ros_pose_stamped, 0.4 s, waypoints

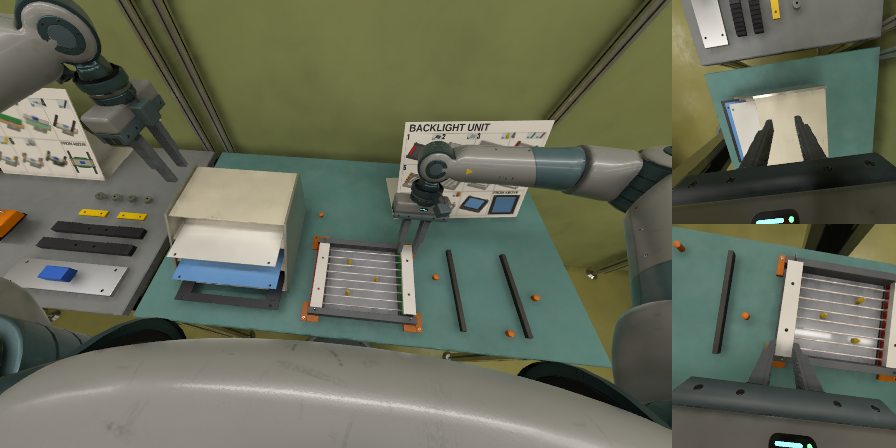R 430 -165 64, -30 0 -95, 0 100 0, 30. L 474 420 266, 0 0 -100, 100 1 0, 40. Base. Head 6 57. Camera 125 8 638, 54 5 -84, 10 -100 0
right_pose: {position: {x: 0.4301, y: -0.1655, z: 0.0639}, orientation: {x: 0.001, y: -0.988, z: 0.000, w: 0.152}}
right_gripper: {position: 0.0297}
left_pose: {position: {x: 0.4742, y: 0.4201, z: 0.2664}, orientation: {x: -0.705, y: -0.709, z: -0.001, w: 0.002}}
left_gripper: {position: 0.0397}
base: {forward: 0.0000, left: 0.0000, turn_left: 0.000}
head: {pan: 0.099, tilt: 0.999}

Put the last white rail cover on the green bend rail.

right_pose: {position: {x: 0.4283, y: -0.1646, z: 0.0526}, orientation: {x: 0.000, y: -0.985, z: 0.003, w: 0.170}}
right_gripper: {position: 0.0218}
left_pose: {position: {x: 0.4743, y: 0.4201, z: 0.2664}, orientation: {x: -0.705, y: -0.710, z: -0.001, w: 0.002}}
base: {forward: 0.0004, left: -0.0001, turn_left: 0.000}
head: {pan: 0.097, tilt: 0.997}
